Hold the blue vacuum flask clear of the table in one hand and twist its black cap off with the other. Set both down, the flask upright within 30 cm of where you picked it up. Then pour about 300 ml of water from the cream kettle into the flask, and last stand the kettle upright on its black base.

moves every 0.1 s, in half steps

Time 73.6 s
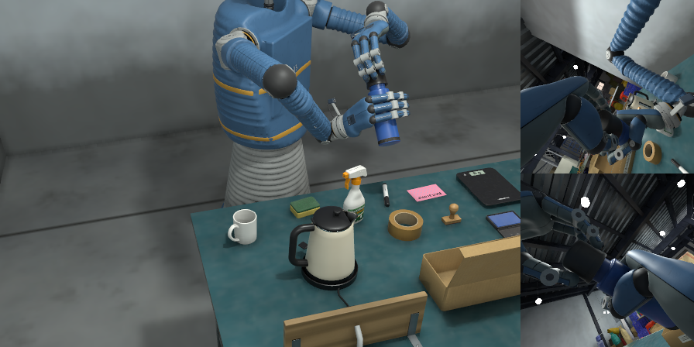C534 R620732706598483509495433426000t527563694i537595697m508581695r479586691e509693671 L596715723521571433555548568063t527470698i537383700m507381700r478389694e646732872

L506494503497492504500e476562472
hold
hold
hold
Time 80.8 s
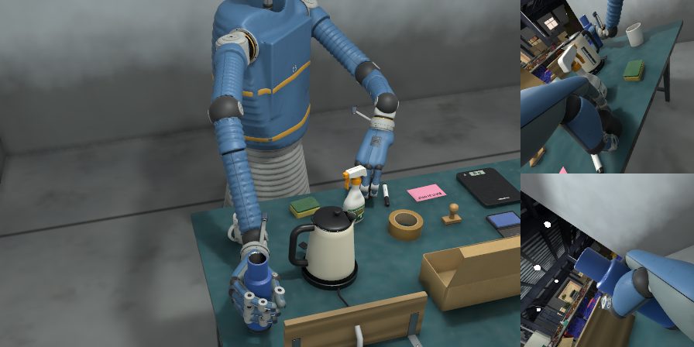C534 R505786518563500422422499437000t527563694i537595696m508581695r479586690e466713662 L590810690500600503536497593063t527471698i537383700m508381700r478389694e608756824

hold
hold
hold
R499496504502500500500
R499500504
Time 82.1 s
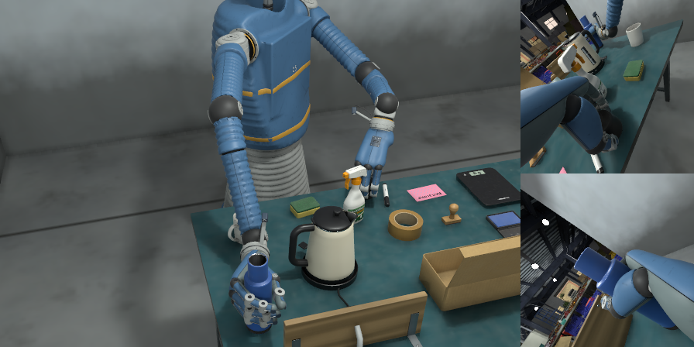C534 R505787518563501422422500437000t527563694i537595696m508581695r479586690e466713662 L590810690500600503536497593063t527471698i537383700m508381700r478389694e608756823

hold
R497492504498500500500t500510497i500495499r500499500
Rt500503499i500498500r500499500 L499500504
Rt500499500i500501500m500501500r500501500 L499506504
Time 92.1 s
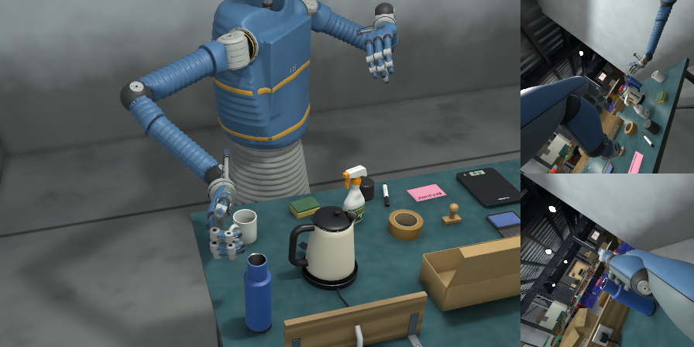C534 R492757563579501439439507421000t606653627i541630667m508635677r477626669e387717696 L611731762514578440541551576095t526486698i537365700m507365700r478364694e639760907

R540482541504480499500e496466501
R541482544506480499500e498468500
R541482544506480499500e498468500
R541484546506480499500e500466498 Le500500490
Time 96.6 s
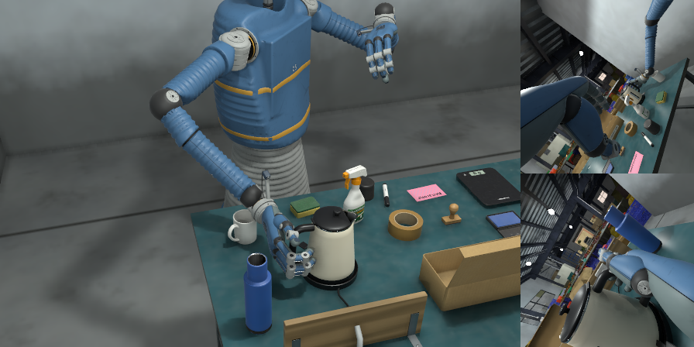C534 R540787579594508468467517407000t606652627i541619662m508624672r477615664e416714674 L611731762515578440541551576095t526486698i537365700m507365700r478364694e639760907

Ri499480488m500478487r501480487
Ri499483486m500482485r501483485
Ri499485485m500484484r501485484
Ri500487485m500485483r500486484
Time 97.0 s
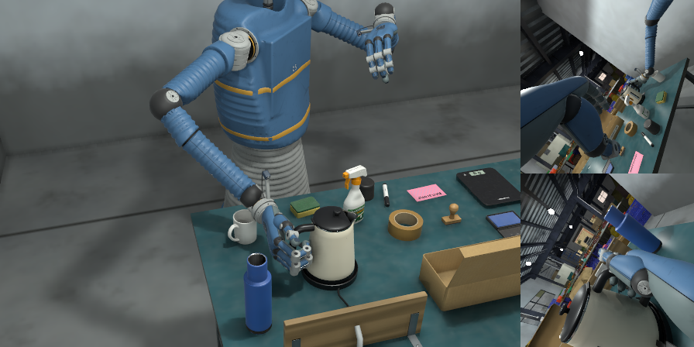C534 R540787579594508468467517407000t606653627i540596644m508599652r478592644e416714674 L611731762515578440541551576095t526486698i537365700m507365700r478364694e639760907

Ri500490484m500488482r500489483
Ri500490484m500489482r500490483
Ri500490483m500489481r500490482
Ri500490483m500489481r500494489
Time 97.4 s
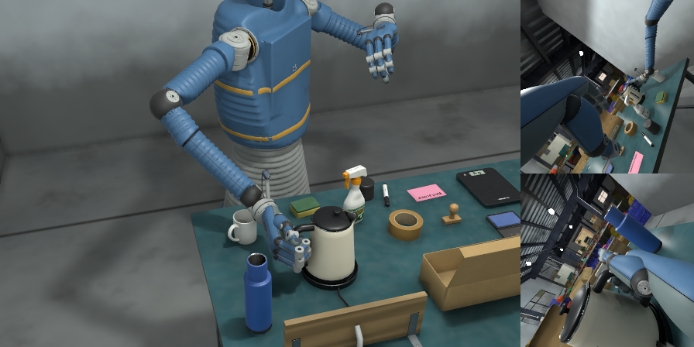C534 R540787579594508468467517407000t606652627i540584625m508585628r478579622e416714674 L611731762515578440541551576095t526486698i537365700m507365700r478364694e639760907

Ri500502502m501490480r500503505
Ri500500499m500500501r500501500
Ri500500499m500501500r500500499
Ri501500499m500501500r500499499
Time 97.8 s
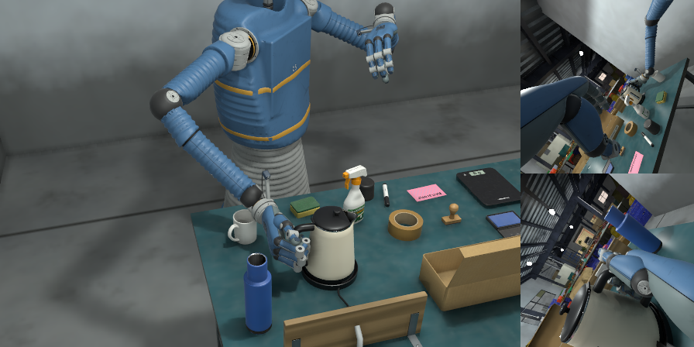C534 R540787579594507468467516407000t606652627i539582624m509581621r478580622e416714674 L611731762515578440541551576095t526486698i537365700m507365700r478364694e639760907

Ri500499498m500500499r500499498
Ri500499498m500500498
Ri500499498m500500499r500499498
Ri500499497m500499496r500499498
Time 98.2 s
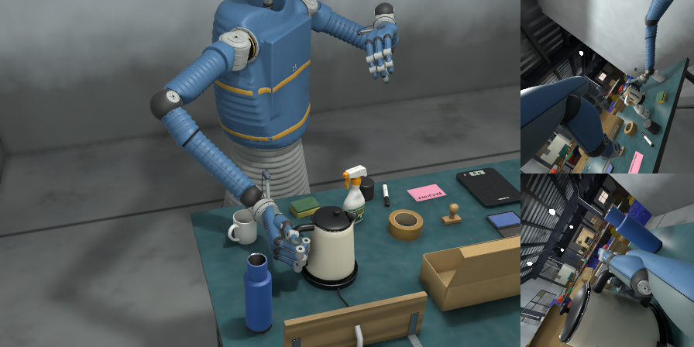C534 R540787579594507468467516407000t607652627i540582624m509580619r478580621e416714674 L611731762515578440541551576095t526486698i537365700m507365700r478364694e639760907

Rr500499498
Ri500499497
Rm500500497r500499498
Rm500500497r500499498
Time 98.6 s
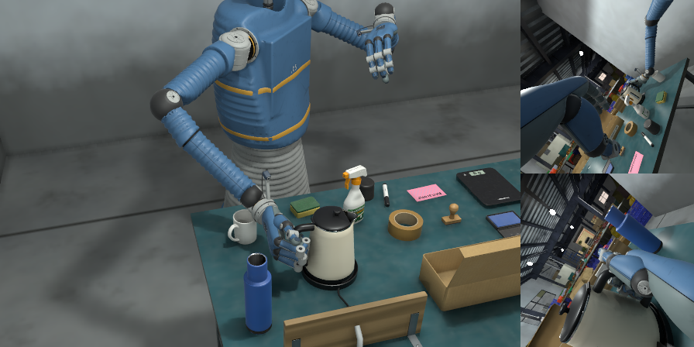C534 R540787579594507468467516407000t607652627i540581623m509578616r478580619e416714674 L611731762515578440541551576095t526486698i537365700m507365700r478364694e639760907

Ri500499497r500499498
Rm500500497r500499498
Rm500500497r500499498
Ri500499497r500499498
Rm500500497r500499498
Rm500500497r500499498
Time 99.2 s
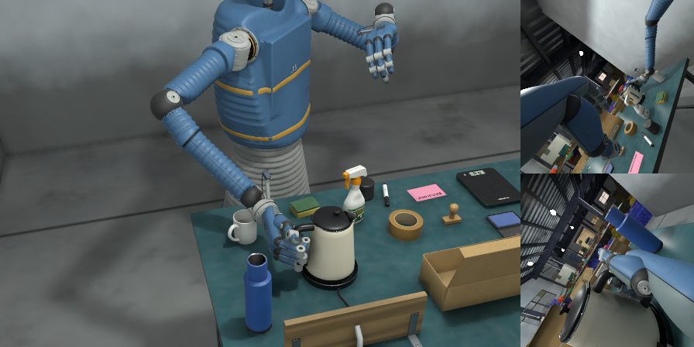C534 R540787579594507468467516407000t607652627i539580622m509577613r478579617e416714674 L611731762515578440541551576095t526486698i537365700m507365700r478364694e639760907

Ri500499497r500499498
Rm500500497r500499498
Rm500500497r500499498
Ri500499497r500499498
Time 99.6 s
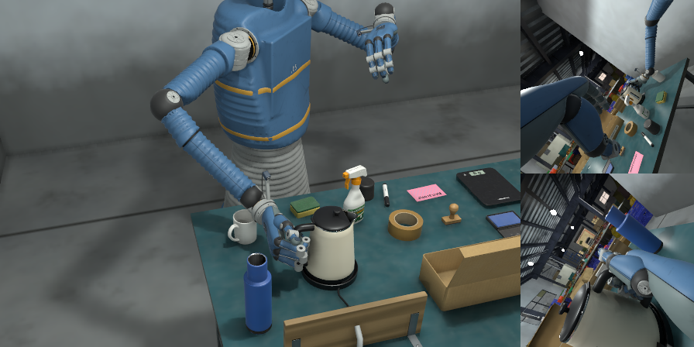C534 R540787579594507468467515407000t607652627i539579622m509576610r478580616e416714674 L611731762515578440541551576095t526486698i537365700m507365700r478364694e639760907

Rm500500497
R500490500503502496500m500500497r500500498
R500486498501502494500
R503478492499502492500i500499497m500500497r500500498
R506472491498502489500m500500497r500500498
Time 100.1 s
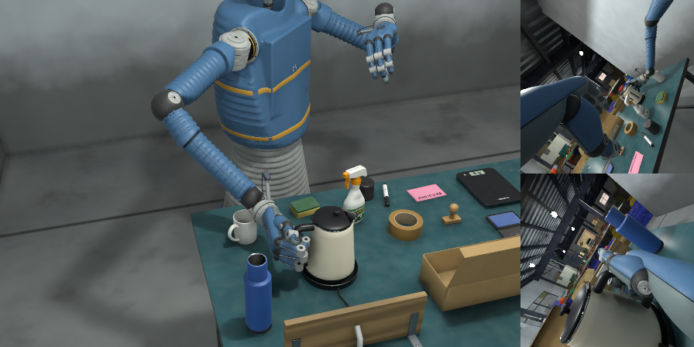C534 R540786578594505467467515407000t607652627i539578621m509575607r478580614e417715674 L611731762515578440541551576095t526486698i537365700m507365700r478364694e639760907

R506464487496504487500
R506462487496504487500i500499497m500500497r500500498
R504454489496506487500t497501499r500500498
R501450492496504487500t495502499i501499497m500500497r500500498
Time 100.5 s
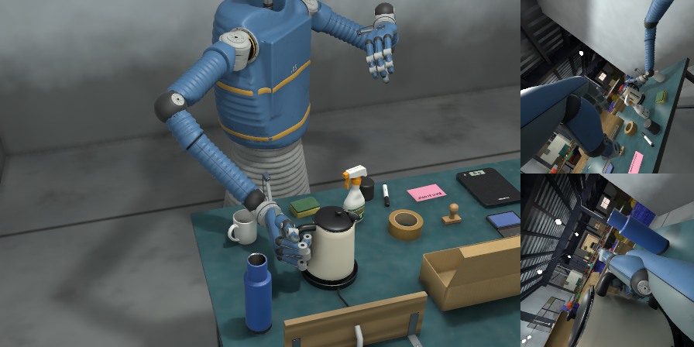C534 R542781575594496465466514407000t606653627i539576620m509574604r478581612e420716672 L611731762515578440541551576095t526486698i537365700m507365700r478364694e639760907

R498440498496504487500t494503499i501500496m500500497r500500498
R496434499496504485500t491504498r500500498
R496428501496506485500t491504498i500500496m500500497r500500498
R496428501496504485500t493503499i500500497r500500498
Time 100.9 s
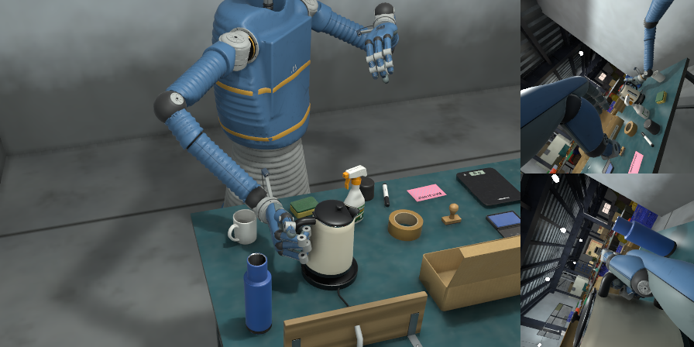C534 R541772574592488463464513408000t596657625i540575619m509573601r478581610e419715673 L611731762515578440541551576095t526486698i537365700m507365700r478364694e639760907

R497438504496504487500t495502499m500501497r500500498
R498450502498502489500i500500497m500501497r500500498
R500468502499502492500i500500497r500500498
Ri500500497m500501497r500500498
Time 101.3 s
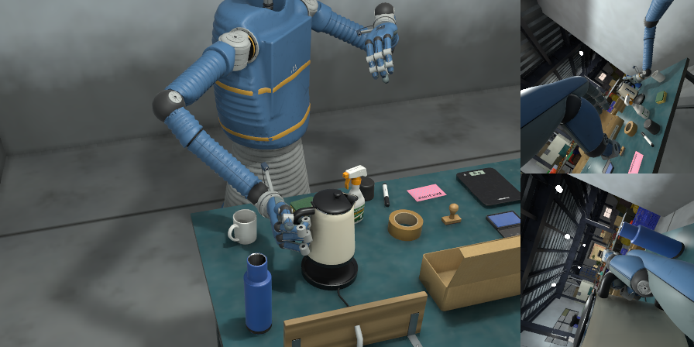C534 R541763574590481461463512408000t591659624i539573617m509572598r478582608e418714673 L611731762515578440541551576095t526486698i537365700m507365700r478364694e639760907

Rt499500500i501500497m500501497r500500498
Ri501500497r500500498
R499490504m500501497r500500498
Ri500500497r500500498
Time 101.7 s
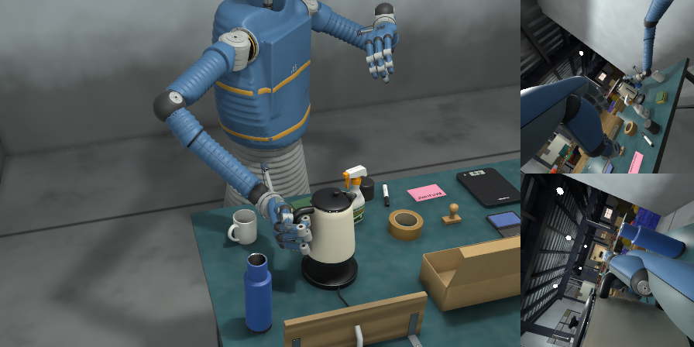C534 R541763574590480461463511408000t590659624i540572616m509571596r478582606e419714673 L611731762515578440541551576095t526486698i537365700m507365700r478364694e639760907

R499490504506500499500i500500497m500501497
Ri500500497r500500498
Ri500500497m500501497
Ri500500497
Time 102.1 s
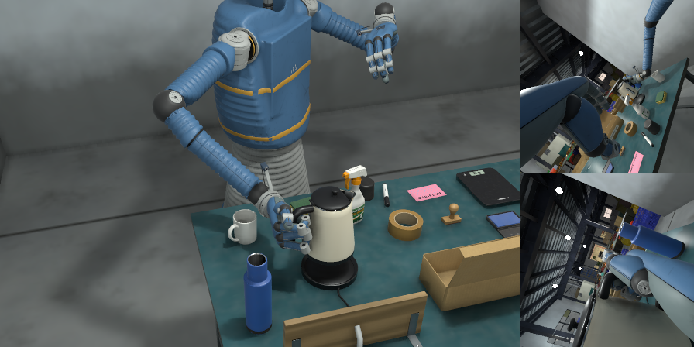C534 R540763574590480461463512408000t590659624i539571615m509571594r478582605e419714673 L611731762515578440541551576095t526486698i537365700m507365700r478364694e639760907

Rm500501497r500500498
Ri501500496
R500492502506500499500m500501497
Rr500500498
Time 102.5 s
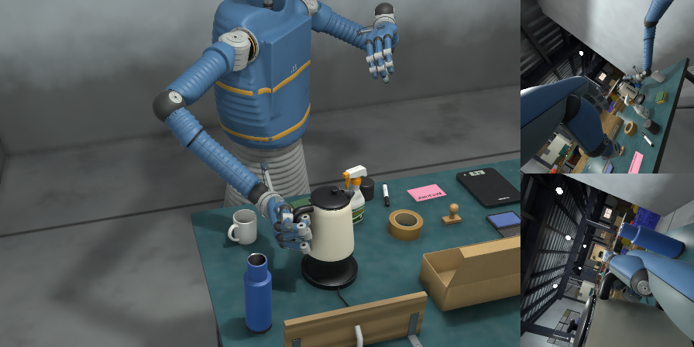C534 R540763574590480461463512408000t590659624i539569613m509570592r478582605e419714673 L611731762515578440541551576095t526486698i537365700m507365700r478364694e639760907

Ri500500496m500501497
R499490504
Rr500500498
R491488507i501500496m500501497
